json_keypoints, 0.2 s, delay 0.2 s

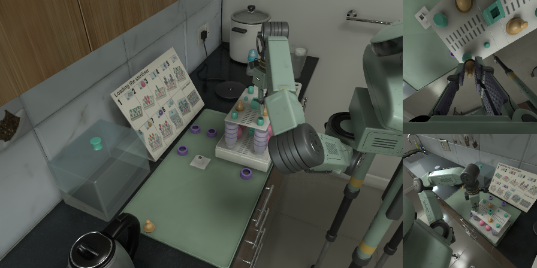R 477 -81 1109, 0 1 -100, -70 -71 -1, 18. Base. Camera 461 786 1701, 20 -75 -64, -97 -24 -2
{"arm": {"points": [476.7, -81.9, 1228.7, 490.2, -67.4, 1108.9, 463.4, -94.4, 1108.6]}, "base": [0.0, 0.0, 0.000]}

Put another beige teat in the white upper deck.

{"arm": {"points": [474.8, -131.7, 1214.1, 488.4, -121.1, 1094.0, 460.6, -142.7, 1094.1]}, "base": [-0.1, 0.2, 0.000]}
